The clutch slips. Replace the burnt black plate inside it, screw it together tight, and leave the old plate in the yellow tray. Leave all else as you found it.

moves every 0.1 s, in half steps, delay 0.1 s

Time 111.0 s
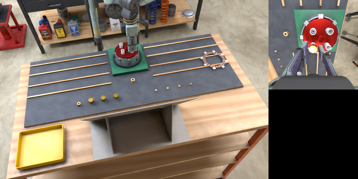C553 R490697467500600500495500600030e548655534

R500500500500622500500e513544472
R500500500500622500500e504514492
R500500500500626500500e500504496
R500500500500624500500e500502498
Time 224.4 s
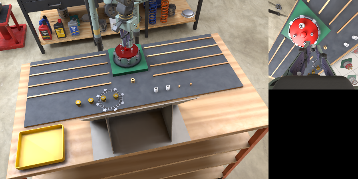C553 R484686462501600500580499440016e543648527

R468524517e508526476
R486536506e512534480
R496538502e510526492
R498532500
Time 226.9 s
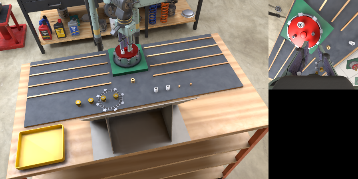C553 R488692457499600500567501426027e547659520

R585524434498562498500e504508500
R583532434498576498500e502512494
R583538436498582498500e500506494
R581540436498576500500e500518484
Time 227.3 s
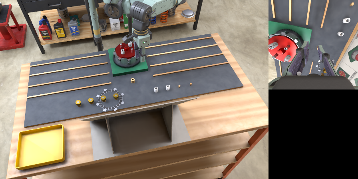C553 R504697445500600501531501405027e547661520

R583540436498570498500e500526476
R585544432498570498500e496518476
R579542436498564498500e493510474
R569534445498556498500
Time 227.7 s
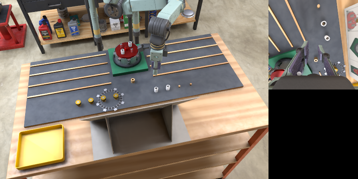C553 R523706430499600501473501404027e546666514

R555528457498546498500
R541522469498532500500
R522512480498518500500
R510504490498508498500
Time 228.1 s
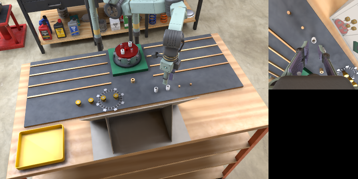C553 R533711422499600501448500415027e546669509

hold
hold
hold
R500512500
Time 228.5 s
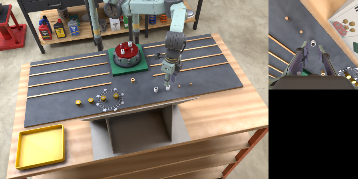C553 R534712421500600500445500417027e545670509

R500526500
R500530500
R500526500
R500522500
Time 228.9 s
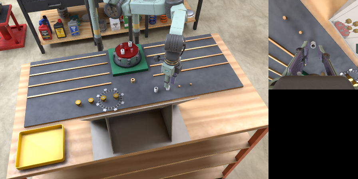C553 R534717421500600500445500417027e546672509

R500518500
R500516500
R500514500
R500510500
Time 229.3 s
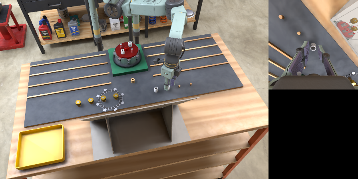C553 R534720421500600500445500417027e547674509

hold
hold
R500500500500500500485
hold
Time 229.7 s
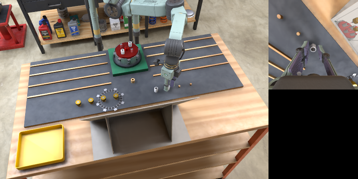C553 R534721421500600500445500417027e547674510

hold
hold
hold
hold
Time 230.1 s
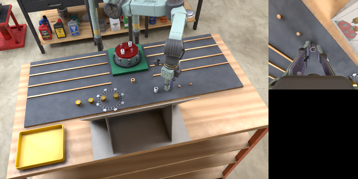C553 R534721421500600500445500417016e547674509

R500500500500500500494
hold
hold
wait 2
R500482500
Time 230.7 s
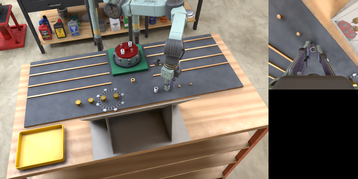C553 R534721421500600500445500417016e547674509

R498462502
R492448508
R482444518
R465448533
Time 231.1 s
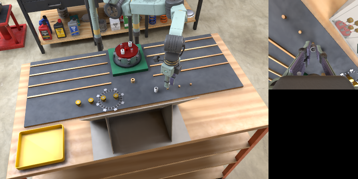C553 R533713422500600500445500417016e546669510

R449454549
R435456563
R427454571
R420450576
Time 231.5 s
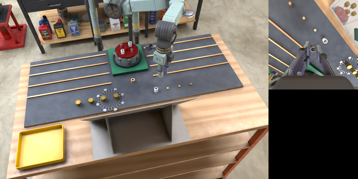C553 R524705431501600499445500417016e547665516

R420452576
R418454576
R418458578
R416462580
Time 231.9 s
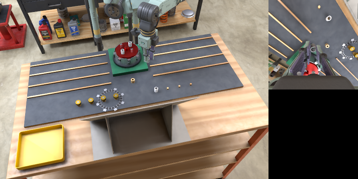C553 R507695447501600499445500417016e548659524

R416466578
R414470580
R416476578e488466520
R429482569
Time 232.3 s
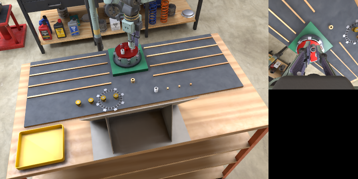C553 R488687465501600499445500417016e545651530

R441490555
R457508541
R471528525
R486538512
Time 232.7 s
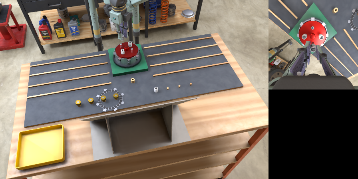C553 R477686475501600499445500417016e544648531

R496538502
R500530500
R500524500
R500524500
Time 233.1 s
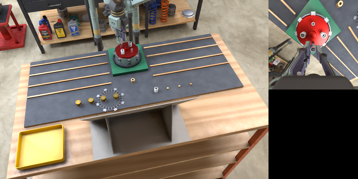C553 R476694477500600500445500417016e546651531

R500526500e504504504
R500526500
R500520500
R500512500
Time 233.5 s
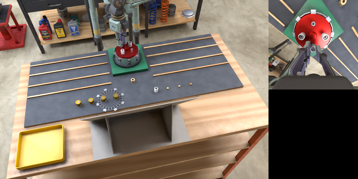C553 R476699477500600500445500417016e546652531

hold
hold
R500500500500500500511
hold
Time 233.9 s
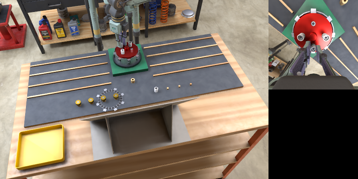C553 R476700477500600500445500417016e547652531

hold
hold
R500496500
R500482500
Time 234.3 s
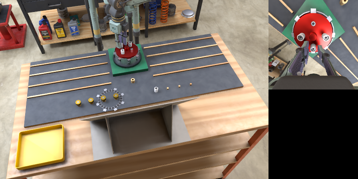C553 R476700477500600500445500417027e547652531

R502466496
R510460484
R523462470
R541478447
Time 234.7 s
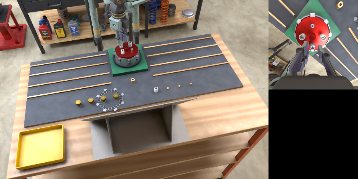C553 R477694475500600500445500417027e546651531

R553496429
R562508415e501514474
R568514409e499514470
R570520407
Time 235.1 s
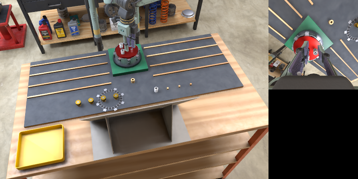C553 R491693457499600501445500417027e546654525

R568528409
R566536409
R566544411
R564548415
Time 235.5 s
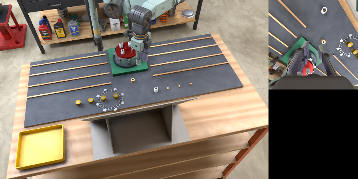C553 R504700438499600501445501417027e545660516

R564552415
R556548423
R547540433
R535528453
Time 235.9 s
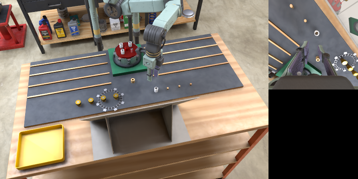C553 R516709423499600501445500417027e543666507

R525520468
R512510484
hold
R500500498
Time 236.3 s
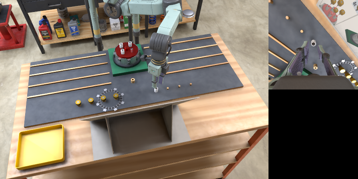C553 R519712419500600500445500417027e542667504

hold
R500502500
R500514500
R500526498
R500530498
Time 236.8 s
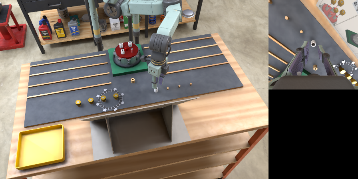C553 R520714418500600500445500417027e543669504

R500526500
R500522500
R500520500
R500518500
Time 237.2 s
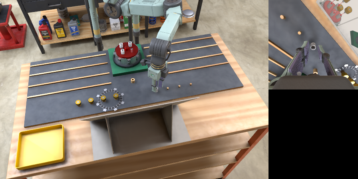C553 R519719418500600500445500417027e543670504

R500514500
R500508500
hold
hold
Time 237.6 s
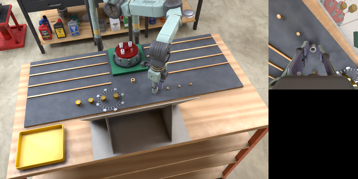C553 R520721418500600500445500417027e544672504

R500500500500500500485
hold
hold
hold
hold
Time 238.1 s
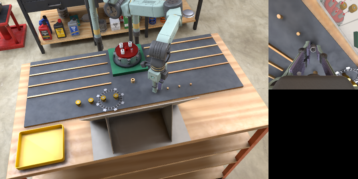C553 R520721418500600500445500417016e544672504

hold
R500500500500500500494
hold
hold
hold
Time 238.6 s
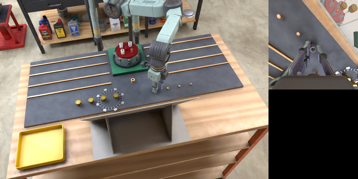C553 R520721418500600500445500417016e544672504

hold
R500482500
R498462502
R494446510
R488444522
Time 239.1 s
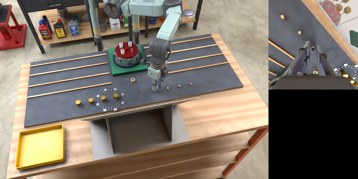C553 R519715419500600500445500417016e543669505

R475444542
R465448561
R452448579
R448446589
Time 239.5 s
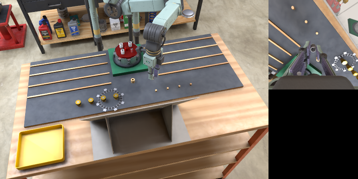C553 R512704431501600499445500417016e545662513

R446444591
R446444589
R442446593e501462552
R442450595e499464552
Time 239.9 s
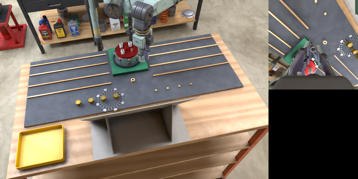C553 R501692449501600499445500417016e546655524

R446458587e499472546
R454470575e499482538
R467496553
R479520536
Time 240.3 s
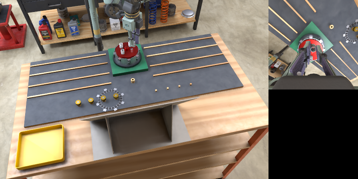C553 R491686465501600499445500417016e546651532

R490534518
R496538506
R500532500
R500526500
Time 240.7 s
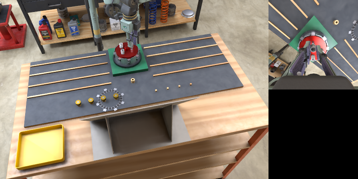C553 R490693467500600500445500417016e548654533

R500524500
R500526500
R500524500
R500522500
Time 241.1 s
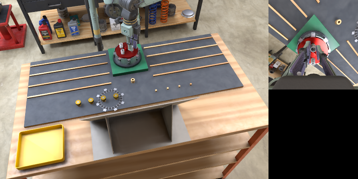C553 R490699467500600500445500416016e549657533

hold
R500504500
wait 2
R500500500500500500511
hold
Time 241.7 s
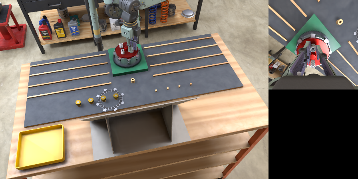C553 R490700467500600500445500417016e549657533

hold
hold
hold
hold
